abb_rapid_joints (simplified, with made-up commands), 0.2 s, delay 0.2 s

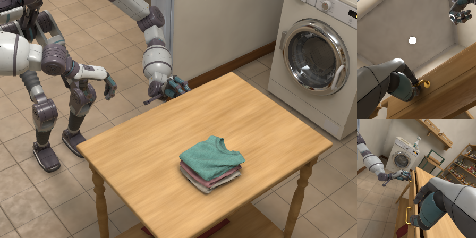R joints 146 54 -113 117 -68 36 158, 667 -81 885, 4 12 -99, 30 95 13, 35, tips 22 30 153, 30 85 154, 6 85 154. L joints 35 45 -32 103 -113 -59 141, 711 302 725, 100 0 1, 1 1 -100, 0, tips 20 -57 151, 30 -65 153, 5 -60 152. Torso joints 279. Base. Camera 1979 -773 2073, -58 47 -66, 61 79 3
T_ROB_R: MoveAbsJ [145.8,54.2,-113.4,116.9,-68.2,35.5,158.5], v10, fine, tool0;
T_ROB_R: g_MoveTo 34.6;
T_ROB_R: Set_thumb [21.5,30.4,152.9];
T_ROB_R: Set_index [29.7,85.3,154.3];
T_ROB_R: Set_middle [5.8,85.4,154.2];
T_ROB_L: MoveAbsJ [35.1,45.0,-32.4,103.4,-112.9,-59.1,141.2], v10, fine, tool0;
T_ROB_L: g_MoveTo 0.0;
T_ROB_L: Set_thumb [19.5,-56.9,150.7];
T_ROB_L: Set_index [30.0,-65.0,153.1];
T_ROB_L: Set_middle [5.3,-60.1,151.6];
Set_torso [278.8];
Set_base [0.0,0.0,0.0];

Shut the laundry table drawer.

T_ROB_R: MoveAbsJ [145.7,54.2,-113.4,116.9,-68.1,35.5,158.3], v10, fine, tool0;
T_ROB_R: g_MoveTo 34.9;
T_ROB_R: Set_thumb [21.5,30.5,152.9];
T_ROB_R: Set_index [29.7,85.7,154.2];
T_ROB_R: Set_middle [5.8,85.6,153.9];
T_ROB_L: MoveAbsJ [36.3,44.5,-32.3,102.7,-112.4,-58.1,141.0], v30, fine, tool0;
T_ROB_L: Set_thumb [26.3,-87.0,135.1];
T_ROB_L: Set_index [28.5,-44.6,144.0];
T_ROB_L: Set_middle [6.9,-54.9,148.3];
Set_base [-0.1,0.1,0.0];
